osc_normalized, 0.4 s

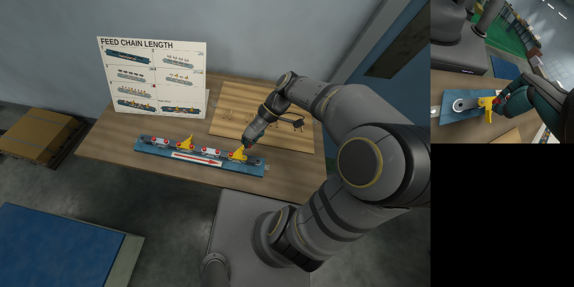R 313 127 982, 0 0 -100, -70 71 0, 5, tips 12 27 104, 13 50 106, 5 38 54. Base. Head 13 60. Camera 4 174 1491, 49 11 -87, 23 -97 0

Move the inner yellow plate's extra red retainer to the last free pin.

[-0.048, 0.018, -0.094, 0.000, 0.000, 0.000, 1.00, 0.010, 0.001, 0.002, 0.000, 0.000, 0.000, 0.000, 0.000, 0.000, 0.000, 0.000, 0.000, 0.000, 0.000]
